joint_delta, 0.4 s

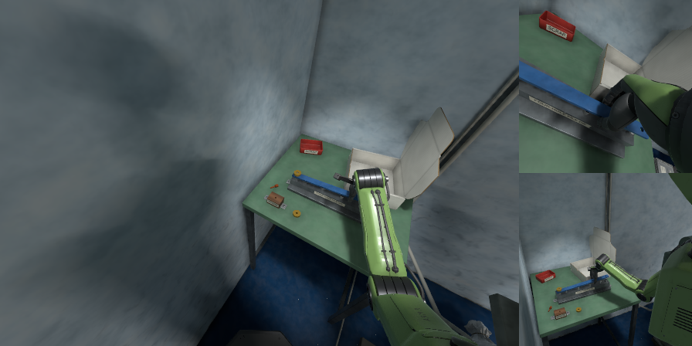R joints 26 20 87 -81 31, 602 -352 78, 0 0 -100, 82 -58 0, 16, tips 15 30 125, 22 62 125, 4 61 126, -13 63 121. Torso joints 739. Base. Head 1 45. Camera 132 1 676, 70 1 -71, 2 -100 0

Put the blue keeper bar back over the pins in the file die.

R491497483528499484t501506499i499498500m500500500r500497499 B500500500
